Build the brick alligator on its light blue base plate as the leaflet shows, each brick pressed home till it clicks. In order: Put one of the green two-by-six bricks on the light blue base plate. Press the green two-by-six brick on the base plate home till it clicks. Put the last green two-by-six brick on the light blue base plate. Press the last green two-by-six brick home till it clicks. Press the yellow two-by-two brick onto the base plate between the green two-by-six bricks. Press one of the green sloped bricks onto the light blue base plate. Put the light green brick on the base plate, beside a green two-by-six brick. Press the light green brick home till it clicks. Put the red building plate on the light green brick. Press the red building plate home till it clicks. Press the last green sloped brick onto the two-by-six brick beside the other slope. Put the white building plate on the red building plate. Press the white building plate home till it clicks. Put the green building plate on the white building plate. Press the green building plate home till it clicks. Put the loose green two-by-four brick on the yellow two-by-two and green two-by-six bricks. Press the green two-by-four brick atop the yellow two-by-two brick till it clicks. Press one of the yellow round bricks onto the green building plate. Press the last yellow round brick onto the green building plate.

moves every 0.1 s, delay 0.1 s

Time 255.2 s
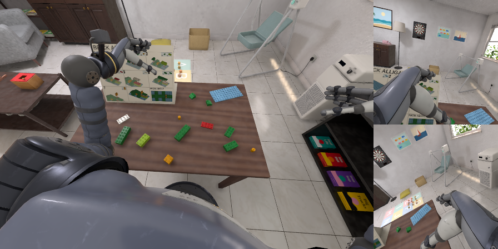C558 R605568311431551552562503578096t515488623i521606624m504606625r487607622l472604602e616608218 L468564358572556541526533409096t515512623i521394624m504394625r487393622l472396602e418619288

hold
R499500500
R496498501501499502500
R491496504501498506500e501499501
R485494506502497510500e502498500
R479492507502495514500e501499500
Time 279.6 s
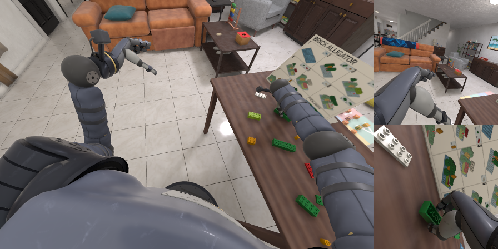C558 R636639355530587460580500560014t515526624i515566625m506545563r490542556l478542551e597581280 L468564358572556541526533409096t515512623i521394624m504394625r487393622l472396602e418619288

R500490499
R500495499500501500500
hold
hold
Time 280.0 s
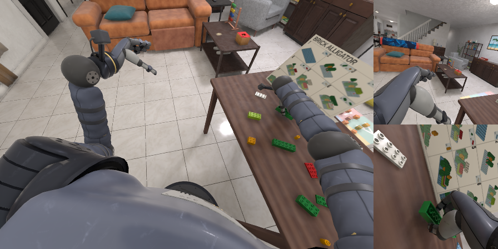C558 R636635355529587460580500559014t515526624i515566625m506545562r490542556l478542551e598580279 L468564358572556541526533409096t515512623i521394624m504394625r487393622l472396602e418619288

hold
R500493500
R500486500
R500482501
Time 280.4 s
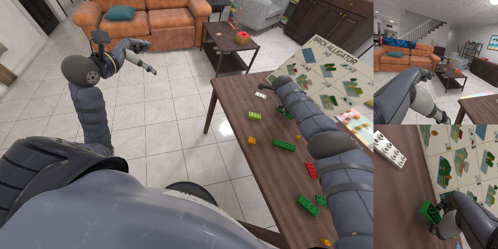C558 R636633355529587460580500559014t515526624i515566625m506545562r490542556l478542551e599579279 L468564358572556541526533409096t515512623i521394624m504394625r487393622l472396602e418619288

R499482501501500500500
R497485502502500502500
R494489504504500503500e507494497
R491491507507500505500
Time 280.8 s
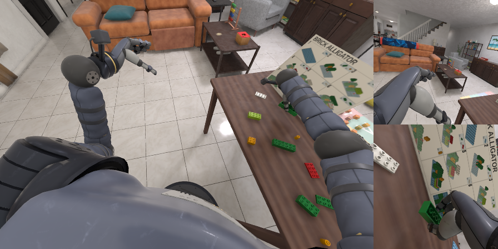C558 R636627355529588461580500559014t515526624i515566625m506545562r490542556l478542551e601578279 L468564358572556541526533409096t515512623i521394624m504394625r487393622l472396602e418619288

R489492509509500506500
R486493511511500508500
R483494513512500509500
R481494515514500510500
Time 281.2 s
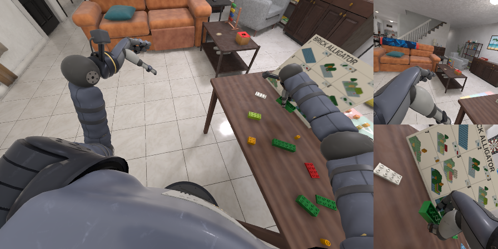C558 R630624360520594473580500559014t515526624i515566625m506545562r490542556l478542551e604577277 L468564358572556541526533409096t515512623i521394624m504394625r487393622l472396602e418619288

R480495516515500511500
R480496517515500512500
R479496517516500512500
R478498517516500511500
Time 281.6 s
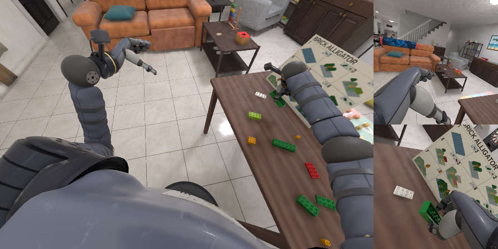C558 R620621369502600497580500559014t515526624i515566625m506545562r490542556l478542551e605581274 L468564358572556541526533409096t515512623i521394624m504394625r487393622l472396602e418619288

R479499517516500511500
R478500517515500511500
R479500517515500511500
R478501517516500511500e498511495
